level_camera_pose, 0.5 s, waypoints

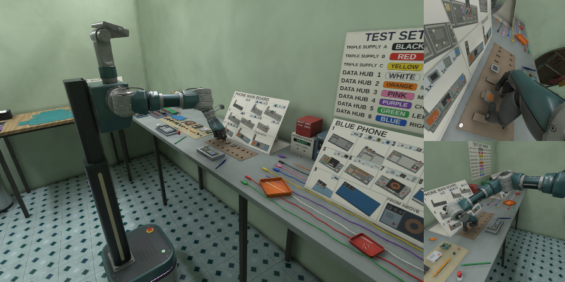R 29 549 1314, 9 100 3, 49 -2 -87, 17, tips 17 24 106, 17 69 108, 6 43 75, -10 40 66, -22 39 59. Base. Camera 565, -2 39 92, 100 5 0
R507637578509600503549498413017t500500500i500500500m500500500r500500500l500500500 B500500500

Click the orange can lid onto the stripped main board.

R508640579509600503549498413017t500500501l501500500
